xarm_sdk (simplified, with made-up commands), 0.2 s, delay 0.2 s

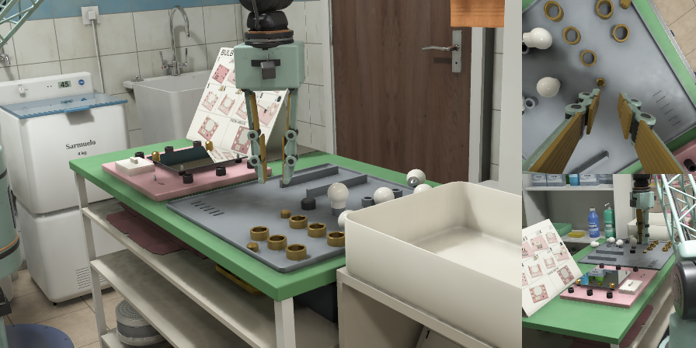R 484 -875 94, -1 2 -100, -72 69 2, 34. Base. Camera -164 -1891 430, 50 82 -27, 84 -53 -7
arm.set_servo_cartesian([484.3, -875.5, 94.2, 178.8, 0.4, -133.9])
arm.set_gripper_position(166)
base.move(0.0, 0.0, 0.0)

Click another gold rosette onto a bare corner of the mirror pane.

arm.set_servo_cartesian([486.5, -901.1, 60.6, 179.9, 0.0, -134.7])
base.move(0.1, 0.0, 0.0)
